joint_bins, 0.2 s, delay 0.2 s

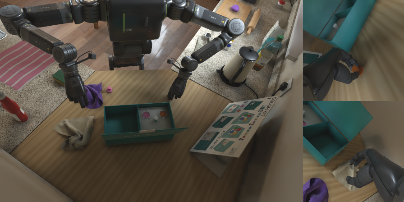R joints 98 81 -95 127 69 -62 42, 406 -305 184, 0 0 -100, 98 18 0, 40, tips 15 20 124, 24 74 125, 6 75 125, -10 40 66, -21 39 60. L joints 81 64 -112 129 39 -40 47, 353 173 25, 1 0 -100, -77 64 0, 8, tips 15 -32 125, 24 -57 126, 6 -53 124, -9 -40 59, -21 -40 54. Torso joints 392. Base. Camera 926 -199 988, -49 22 -85, 22 97 12

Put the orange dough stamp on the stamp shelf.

128 128 128 128 128 128 128 107 128 128 128 128 128 128 128 128 128 128 128 128 128 128 128 133 129 129 131 135 125 125 0 128 130 129 128 128 128 128 127 128 128 127 127 128 127 127 128 128 128 128
